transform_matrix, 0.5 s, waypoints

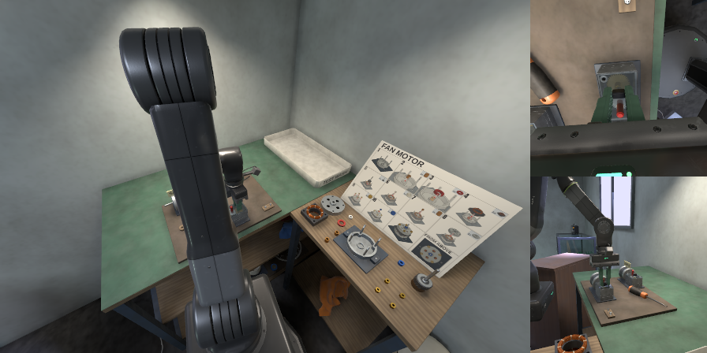R 423 -103 936, 0 0 -100, -98 -20 0, 17. Camera -90 -30 1528, 71 -26 -66, -35 -94 0
matrix: 0.203 -0.979 0.000 0.423 -0.979 -0.203 -0.002 -0.103 0.002 0.000 -1.000 0.936; gripper: 0.017

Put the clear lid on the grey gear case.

matrix: 0.203 -0.979 0.002 0.424 -0.979 -0.203 -0.003 -0.103 0.003 -0.001 -1.000 0.935; gripper: 0.027
